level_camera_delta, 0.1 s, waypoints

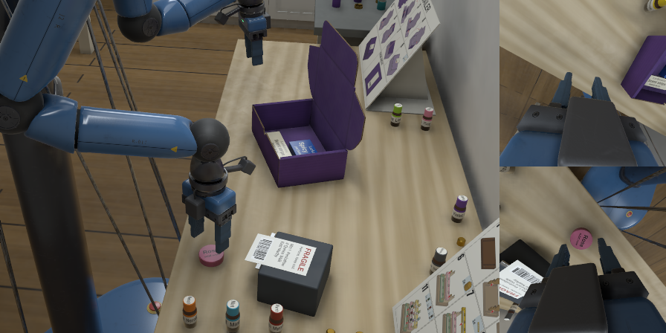R -61 795 873, 0 100 0, -75 0 66, 56. L 28 714 1506, 8 100 2, 30 0 -95, 41. Base. Camera 851, 1 58 81, 100 -2 0

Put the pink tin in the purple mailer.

R500534500500500500520 L500500500500500500500 B500500500
